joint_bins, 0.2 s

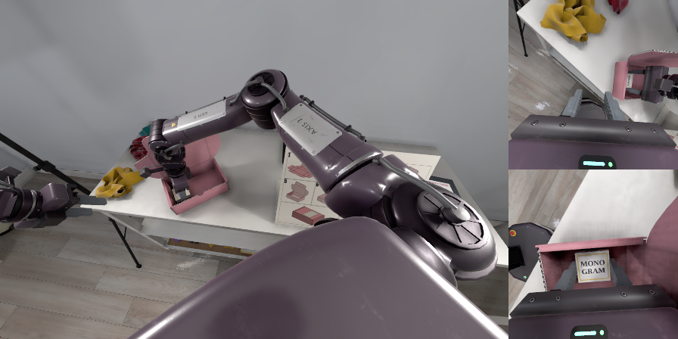R joints 94 6 -118 69 -55 17 -111, 550 21 31, 1 19 -98, 100 -3 0, 57. L joints 87 63 -83 101 -70 9 -51, 536 230 166, 22 -38 -90, -5 -93 37, 41. Torso joints 689. Base. Head -33 53. Camera 119 -39 612, 51 -33 -80, -54 -84 0

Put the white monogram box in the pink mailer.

125 127 127 126 130 127 127 102 128 128 128 128 128 128 128 94 128 128 128 128 128 128
